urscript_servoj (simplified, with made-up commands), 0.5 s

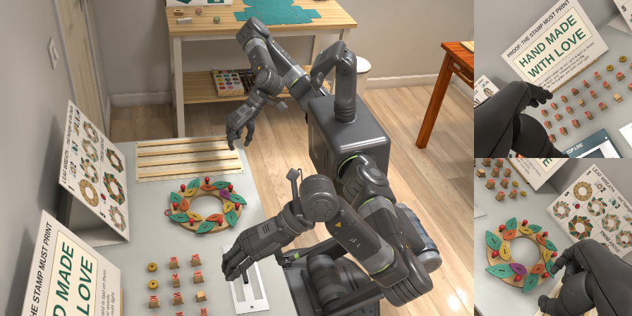R joints 140 44 -96 139 88 -73 80, 352 -79 1004, 2 1 -100, 94 34 3, 22, tips 15 21 125, 15 73 125, 6 43 74, -10 40 66, -22 39 60. L joints 118 83 -63 97 89 -98 14, 424 480 1109, 2 0 -100, -100 0 -2, 96, tips 15 12 123, 21 -106 124, 4 -106 125, -13 -107 122, -28 -104 102. Torso joints 186. Base. Camera 597 1098 1898, -16 -77 -62, -98 17 3
right: servoj([2.4407, 0.7630, -1.6781, 2.4302, 1.5379, -1.2768, 1.3905])
right: rq_move(197)
right: set_thumb([0.015, 0.021, 0.125])
right: set_index([0.015, 0.073, 0.125])
right: set_middle([0.006, 0.043, 0.074])
right: set_ring([-0.010, 0.040, 0.066])
right: set_little([-0.022, 0.039, 0.060])
left: servoj([2.0603, 1.4430, -1.0979, 1.6948, 1.5459, -1.7104, 0.2412])
left: rq_move(0)
left: set_thumb([0.015, 0.012, 0.123])
left: set_index([0.021, -0.106, 0.124])
left: set_middle([0.004, -0.106, 0.125])
left: set_ring([-0.013, -0.107, 0.122])
left: set_little([-0.028, -0.104, 0.102])
set_torso([0.186])
set_base([0.000, 0.000, 0.0000])

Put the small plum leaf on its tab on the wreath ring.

halt
